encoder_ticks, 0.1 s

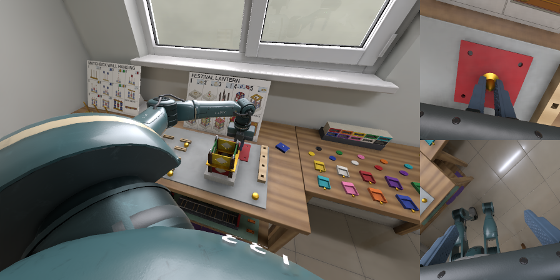R joints 144 48 -113 110 -52 97 -123, 361 -208 382, 0 0 -100, 0 -100 0, 110. L joints 64 51 -74 77 -104 82 55, 518 350 32, 0 0 -100, 50 -86 0, 15. Torso joints 335. Base. Head 48 42. Camera 85 63 530, 49 56 -67, 75 -66 0
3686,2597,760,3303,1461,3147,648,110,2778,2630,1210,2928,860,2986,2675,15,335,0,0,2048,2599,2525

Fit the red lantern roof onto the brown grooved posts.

3686,2597,760,3303,1461,3147,648,110,2789,2636,1214,2939,865,3001,2679,0,335,0,0,2048,2599,2525
